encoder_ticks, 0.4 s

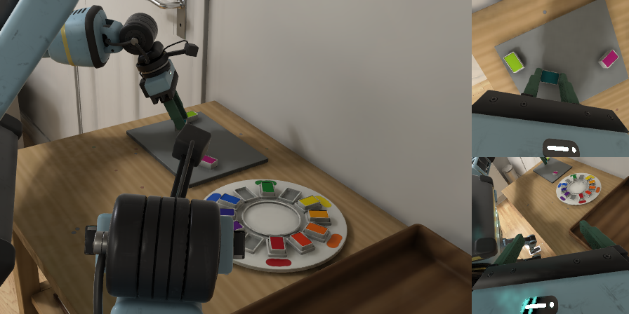R joints 106 56 -16 122 -57 90 -3, 388 -204 1088, 14 79 -60, 98 -19 -2, 110. L joints 138 83 -93 101 -88 73 2, 539 489 869, 41 -11 -91, -27 -96 0, 35. Torso joints 261. Base. Camera 304 -690 1474, 26 83 -50, 96 -26 6
3250,2685,1868,3434,1402,3077,2008,110,3620,2994,987,3199,1047,2884,2075,35,261,0,0,2048

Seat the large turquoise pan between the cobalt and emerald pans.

3244,2687,1870,3436,1402,3075,2006,110,3673,2908,958,3256,993,2916,2317,30,263,0,0,2048
